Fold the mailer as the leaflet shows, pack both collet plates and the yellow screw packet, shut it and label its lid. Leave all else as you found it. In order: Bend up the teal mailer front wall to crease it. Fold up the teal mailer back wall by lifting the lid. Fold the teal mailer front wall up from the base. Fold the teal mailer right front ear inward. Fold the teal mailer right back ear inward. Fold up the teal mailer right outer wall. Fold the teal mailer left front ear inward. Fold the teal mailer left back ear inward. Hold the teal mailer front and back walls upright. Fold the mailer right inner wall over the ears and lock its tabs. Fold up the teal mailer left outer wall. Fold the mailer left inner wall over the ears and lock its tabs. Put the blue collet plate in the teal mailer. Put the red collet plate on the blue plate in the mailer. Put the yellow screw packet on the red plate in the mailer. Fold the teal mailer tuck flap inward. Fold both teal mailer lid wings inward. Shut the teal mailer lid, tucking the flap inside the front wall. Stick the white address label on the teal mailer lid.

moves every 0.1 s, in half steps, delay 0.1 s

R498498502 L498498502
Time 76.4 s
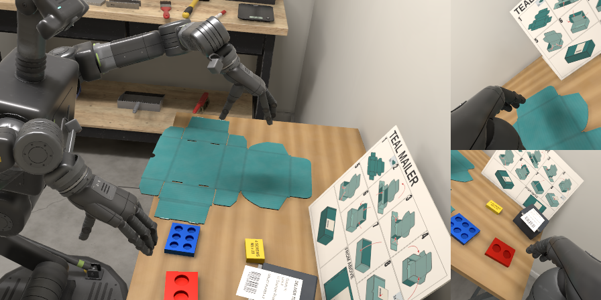C534 R466653401500600500600500497096t515488623i521606624m504606625r487607622l472604602e366611382 L527648505500600500400500503096t515512623i521394624m504394625r487393622l472396602e478627576

hold
L498500502
R498500502e499490496 Le498494500
Re499482494 L498500502e494490501
Re501476494 Le492486503
Re502474491 Le492486503
Re502470491 Le491484504
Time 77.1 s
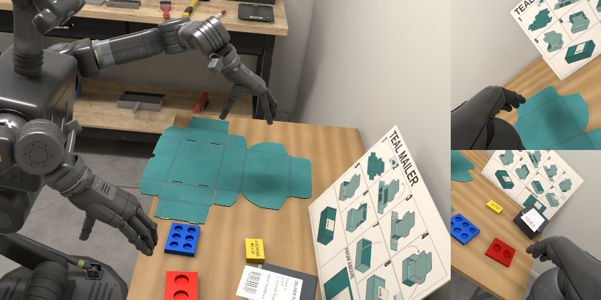C534 R466653401500600500600500497096t515488623i521606624m504606625r487607622l472604602e366608381 L527648505500600500400500503096t515512623i521394624m504394625r487393622l472396602e477625576

Re502466489 Le490480502
Re504464489 L498502502e488480502
Re504462489 Le488476502
Re506460489 Le488474502
Re508462488 Le488474502
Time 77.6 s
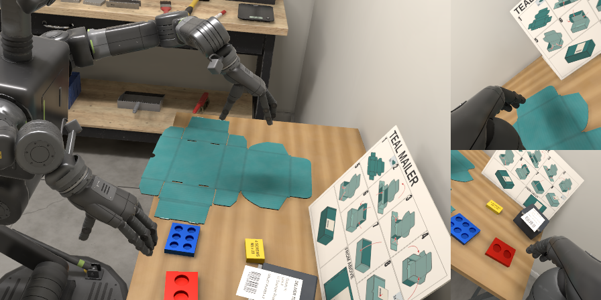C534 R466653401500600500600500497096t515488623i521606624m504606625r487607622l472604602e366600378 L527648505500600500400500503096t515512623i521394624m504394625r487393622l472396602e474621577

Re508462486 Le488476502
Re510464486 Le488474502
Re510464486 Le490474500
Re512466486 Le490474500
Re512468486 Le490474500
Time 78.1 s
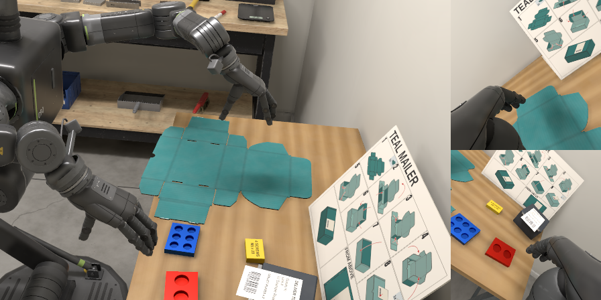C534 R466653401500600501600500497096t515488623i521606624m504606625r487607622l472604602e369591375 L526648505500600500400500503096t515512623i521394624m504394625r487393622l472396602e472614578

Re512470486 L498498502e490472500
Re512472486 Le492472500
R498498502e512474488 Le492474500
Re510476488 L500498502e494474499
Re510478490 Le494476499
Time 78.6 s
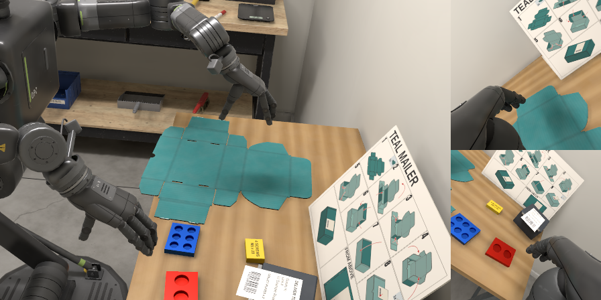C534 R466653401500600501600500497096t515488623i521606624m504606625r487607622l472604602e372583371 L526648505500600500400500503096t515512623i521394624m504394625r487393622l472396602e469607578

R500496502e508484490 Le496480499
Re507486493 Le496486499
R498496502e503490495 L498496502e498488498
Re502490498 Le498490498
hold
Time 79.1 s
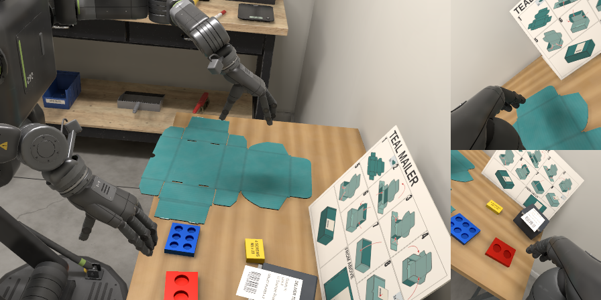C534 R466653401500600500600500497096t515488623i521606624m504606625r487607622l472604602e374580370 L527648505500600500400500503096t515512623i521394624m504394625r487393622l472396602e468603578

hold
L498498502
hold
hold
B500504499
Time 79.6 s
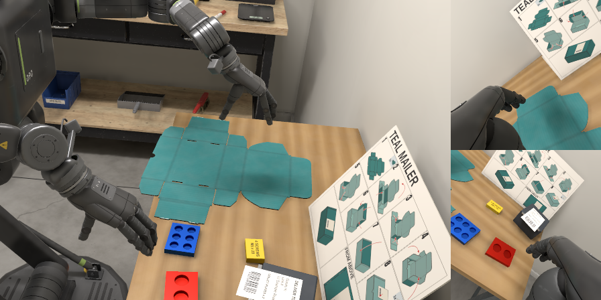C534 R466653401500600500600500497096t515488623i521606624m504606625r487607622l472604602e374580370 L526648505500600500400500503096t515512623i521394624m504394625r487393622l472396602e468603578

B498515498
B496531496
B494544494
B494549493
B495543494
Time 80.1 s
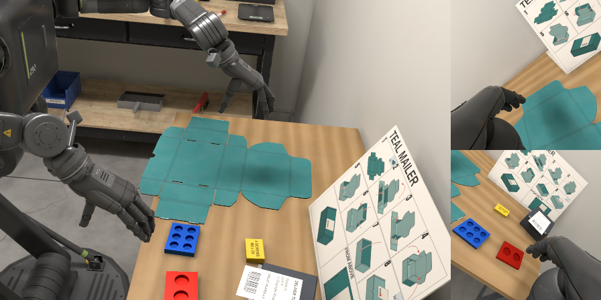C534 R462653416500600500600500496096t515488623i521606624m504606625r487607622l472604602e370580386 L525648519500600500400500504096t515512623i521394624m504394625r487393622l472396602e468603594

B497530496
hold
hold
hold
hold
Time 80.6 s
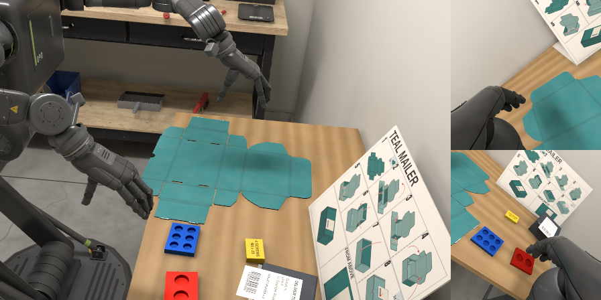C534 R462654421500600501600500495096t515488623i521606624m504606625r487607622l472604602e368580393 L525648523500600501400500505096t515512623i521394624m504394625r487393622l472396602e468603598

R499492513
hold
hold
hold
hold
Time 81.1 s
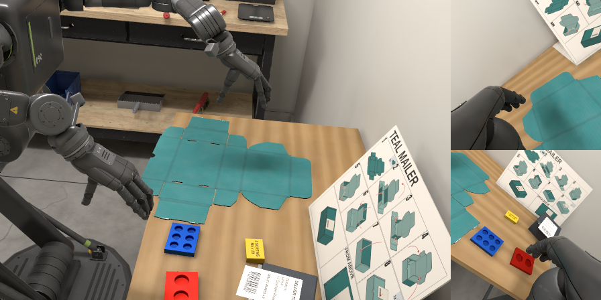C534 R462653423500600500600500495096t515488623i521606624m504606625r487607622l472604602e369580393 L525648525500600500400500505096t515512623i521394624m504394625r487393622l472396602e468603599

hold
hold
hold
E506512
E517536
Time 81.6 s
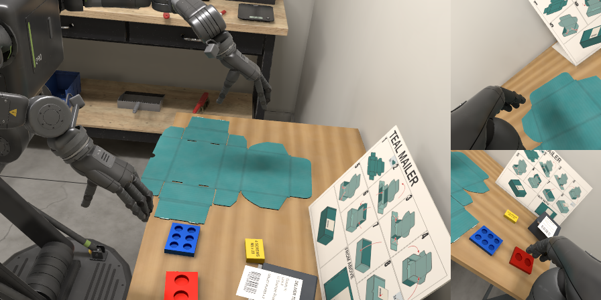C534 R461653423500600500600500495096t515488623i521606624m504606625r487607622l472604602e369580393 L525648525500600500400500505096t515512623i521394624m504394625r487393622l472396602e468603599

E529563
E535577
E531567
hold
hold
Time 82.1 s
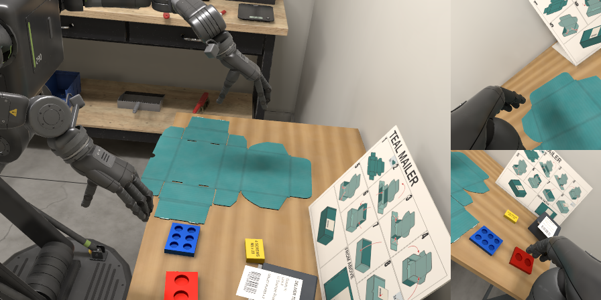C534 R462653422500600500600500495096t515488623i521606624m504606625r487607622l472604602e369580393 L525648525500600500400500505096t515512623i521394624m504394625r487393622l472396602e468603599

hold
hold
hold
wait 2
Rt501491496i501510495m500515496r500492501l500491505
Rt501483492i502508496m500519494r500481503l498488506
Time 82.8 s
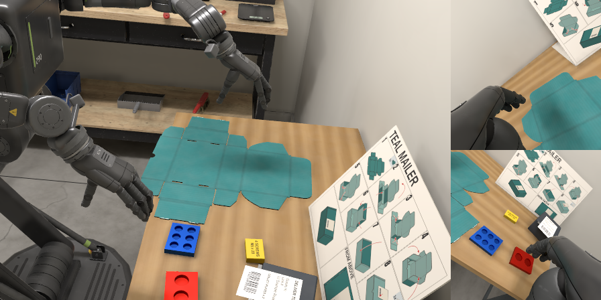C534 R461653423500600500600500495096t515486623i521607624m504609625r487605622l472603603e369580393 L525648525500600500400500505096t515512623i521394624m504394625r487393622l472396602e468603599

Rt502482492i503508497m501519494r498481503l496483507
Ri502508496m501518491r497481501l497483505
Rm500517491r498481499l498483504
Rt500494496i501507495m500514491r500481498l500483502
Ri501509494m500509494r502482497l502484501
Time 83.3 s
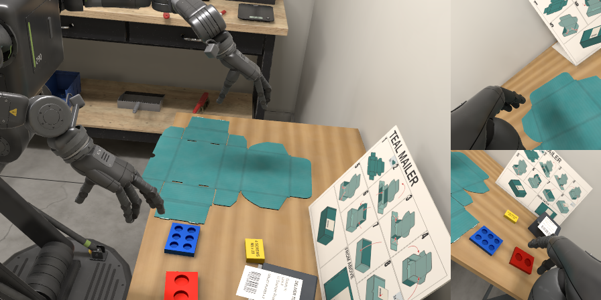C534 R461653423500600500600500495096t518476618i524617619m505637613r485577624l468579611e369580393 L525648525500600500400500505096t515512623i521394624m504394625r487393622l472396602e468603599

Ri501511493m500507496r502483495l504484499
Ri501513490m500505497r502483494l506485498
Ri501512491m500505497r502484493l506485497
Ri501510491m500505496r502485492l506486496
Ri501510489m500505496r502486491l505486494
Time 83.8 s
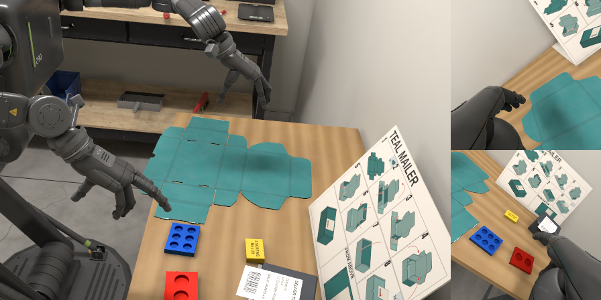C534 R461653423500600500600500495096t517469614i526637605m504649606r488548614l475552609e369580393 L525648525500600500400500505096t515512623i521394624m504394625r487393622l472396602e468603599

Ri501505494m500505496r502487490l505487493
Ri501506493r502488489l505487492
Ri501506493r502489488l505488491
R498496504r502490487l504491492
Ri501505493r501491487l503495494
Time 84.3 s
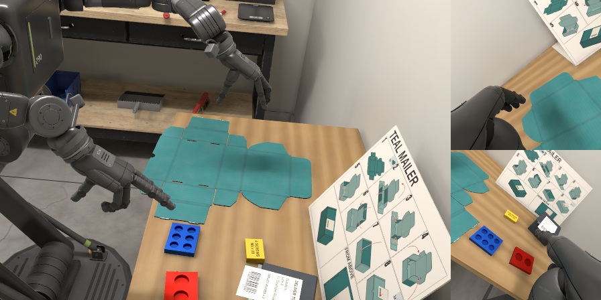C534 R461653423500600500600500495096t517469614i527642599m504654602r492529597l481533597e369580393 L525648525500600500400500505096t515512623i521394624m504394625r487393622l472396602e468603599

Rr501494488l503497495
Rr500496490l503499496
Ri500503496r500498492l503499496
Rr500500493l503500496
Rr500500494l503500496 Lt501511496i501490496m500485496r500509501l500511505
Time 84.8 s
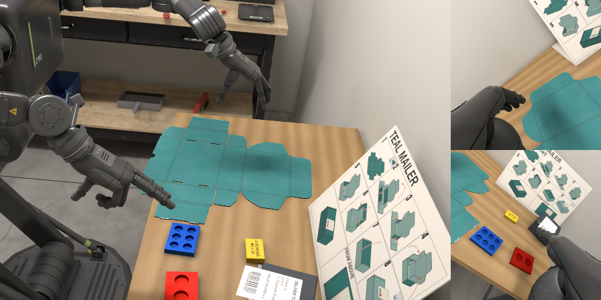C534 R461653423500600500600500495096t517469614i527644597m504654602r492523583l482528589e369580393 L525648525500600500400500505096t515512623i521394624m504394625r487393622l472396602e468603599

Rr500501494l503500496 Lt502518492i502492497m500481494r499519503l497513506
Rr499501494l503500495 Lt502518492i503493497m500481494r497519503l496517507
Rr499501495l502500495 Lt501511494i502493496m500482491r497519501l497517505
Rr499502495l502500495 Li502493496m500484491r499519499l498517503
Rr500502495l502500495 Li501492495m501486492r501518498l500517502
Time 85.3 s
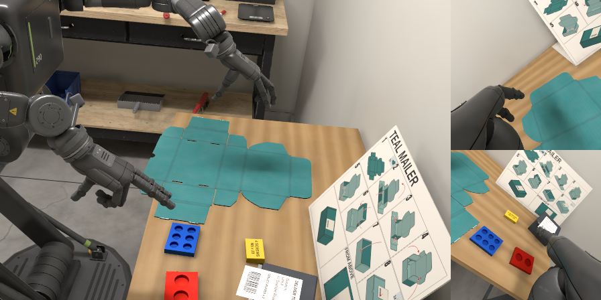C534 R461653423500600500600500495096t517469614i527644596m504654602r492525574l482527582e369580393 L525648525500600500400500505096t517529616i524383619m504366615r485420624l468420611e468603599

Rr500502495l503500495 Li501489493m501491494r502518497l503516500
Rr500502495l503500495 Li501489492m500493496r502517495l505515499
Rr499503496l502500495 Li501489492m500494497r502517494l506515498
Rr499503496l502501495 Li501490492m500495497r502516493l506514496
Rr499503496l502501495 Li501490491m500495496r502515492l505514495
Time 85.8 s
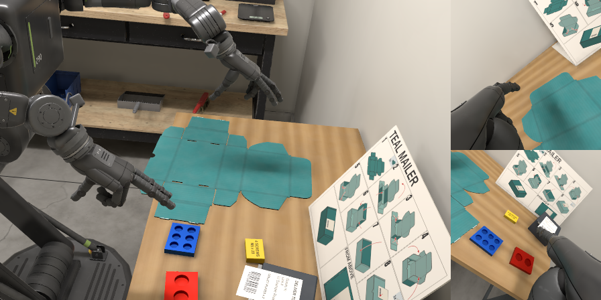C534 R461653423500600500600500495096t517469614i527644596m504654602r492529567l482527575e369580393 L525648525500600500400500505096t517531614i526368609m504353608r487445618l473441610e468603599

Rr499503496l502501495 Li501493493m500494495r502514491l505514494
Rr499503497l501501495 Li501494494r502513490l505513493
Rr499504497l501501496 Li501494494r502512489l505512492
Ri500501498r499504497l501502496 Li500494494r502511488l505511491
Rr499504497l501502496 L498498504i500496495r501510487l504509491
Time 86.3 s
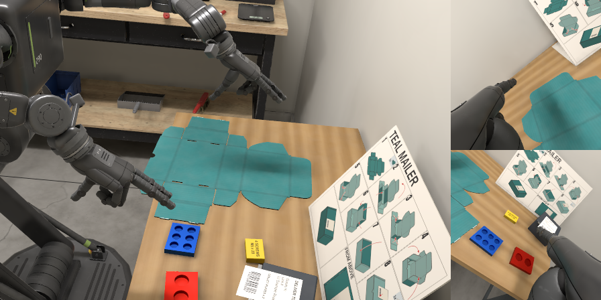C534 R461653423500600500600500495096t517469614i527644596m504654602r491535561l482528568e369580393 L525648525500600500400500505096t517531614i527357598m504347602r491468601l480464599e468603599

Rl501502496 Li500499498r501509487l504507492
Rl500502496 L498496504i500498498r501506488l503504494
Rl500502496 Li500497497r500504490l503502494
Rl500502496 Lr500501492l503501495
Rl500502496 Li500499498r500500493l503501495
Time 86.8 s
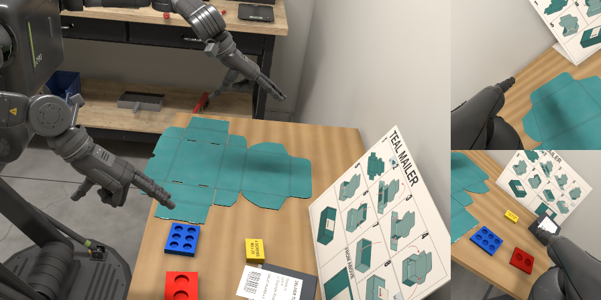C534 R461653423500600500600500495096t517469614i527643598m504654602r490538559l481531562e369580393 L524647525500600500400500505096t517531614i527355595m504347602r492477584l482472587e468603599

Rl500503496 Li500502502r500499494l503500495
Rl500503496 Li500502502r500499494l503500495e500530496
Rl500503497 Lr499499494l502500495e500554492
Rl500503497 Lr499499495l502500495e497574486
Rl500503497 Lr499498495l502500495e495574482
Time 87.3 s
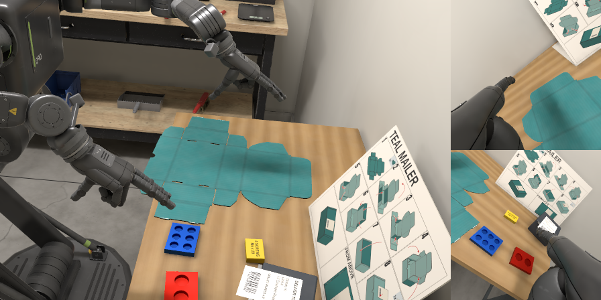C534 R461653423500600500600500495096t517469614i527643598m504654602r490538559l479535557e369580393 L524647525500600500400500505096t517531614i526357597m504347602r492475576l482473581e468608599

Lr500498495l502499495e493574476
Lr500497496l502499495e491572472
Lr499497496l502499495e488568467
Lr499497496l502499495e486566463
Lr499497496l502499495e484560461
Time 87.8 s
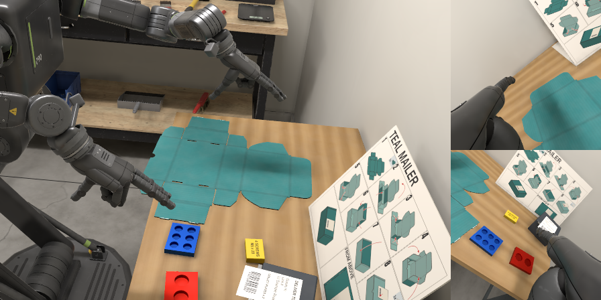C534 R461653423500600500600500495096t517469614i527643598m504654602r490538559l479538554e369580393 L524647525500600500400500505096t517531614i527357597m504347602r492471568l482472573e465628592

L498500502r499497496l501499495
Lr499497496l501499495
Lr499497496l501498495
Lr499496497l501498496
Lr499496497l501498496
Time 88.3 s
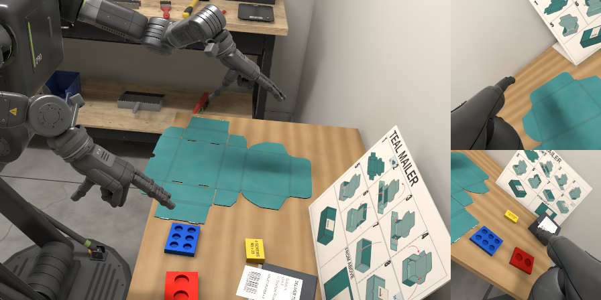C534 R461653423500600500600500495096t517469614i527643598m504654602r490538559l479538554e369580393 L524648525500600500400500505096t517531614i527357597m504347602r491466561l481470565e464632589

Lr499496498l501498496
Re504490504 Ll500498496
Re504478506 Ll500498496
Re508468510 Ll500498496
Ll500497496
Ll500497497
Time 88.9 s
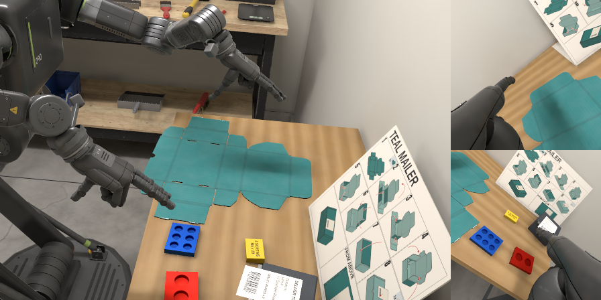C534 R461653423500600500600500495096t517469614i527643598m504654602r490538559l479538554e370575395 L524648525500600500400500505096t517531614i527357597m504347602r490462559l480467559e464632589

Ll500497497
Ll500497497
hold
hold
R525514523496480508500 L490516547504522506500e492504548
R550530542493458516500 L482534589511542513500e482510589
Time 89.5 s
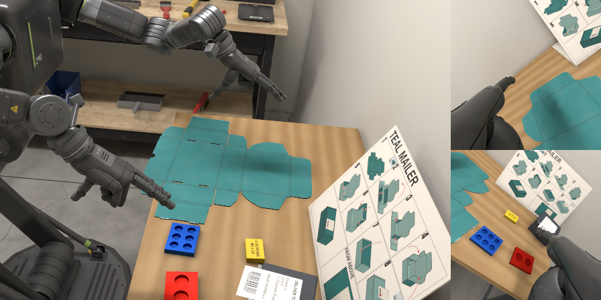C534 R462653423499600499600501498096t517469614i526643598m504654602r490538559l479538554e371577394 L524648526499600501400499509096t517531614i527357597m504347602r490462559l479463554e464632591

R559536549493452518500 L481542609513548515500e475512601
R548528540493460516500 L484534589509542514500
R538522530495468512500 L484524573507534512500
R536524532495466512500 L482524573507534512500
R546530544491456516500 L479530595509544514500
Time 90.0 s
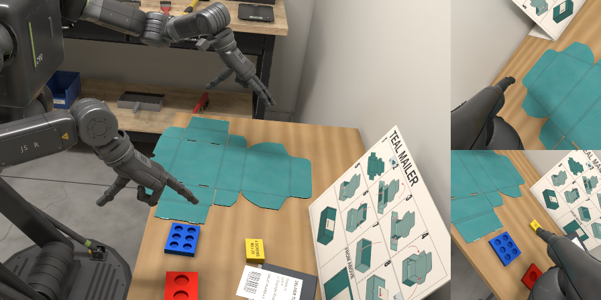C534 R473660431488599493595514527096t517469614i526643598m504654602r490538559l479538554e386613389 L520656546491599510408488538096t517531614i527357597m504347602r490462559l479463554e459634608

R559536559489444521500 L474540619511554517500
R570542569487438525500 L473548634511560519500
R567546565487440523500 L473548634513560519500
R555556553489450519500 L472548630513560517500
R538564538493462514500 L472548618511556517500
